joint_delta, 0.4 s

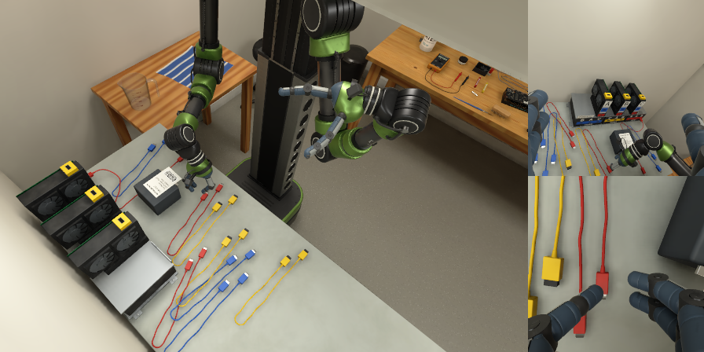R joints -31 6 91 35 -84 95, 452 60 923, 17 -1 -99, 38 -92 7, 24, tips 0 -21 145, 12 20 146, -12 20 147. L joints 66 19 137 132 -107 100, 368 352 1432, 81 -50 -29, -40 -85 34, 126, tips 0 75 145, 12 -74 147, -12 -74 147. Torso joints 776. Base. Camera 805 582 1934, -46 -32 -83, -65 76 7

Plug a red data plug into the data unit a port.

R509555394548505610499t500500500i500500500m500500500 L501500501502500501500 B500500500
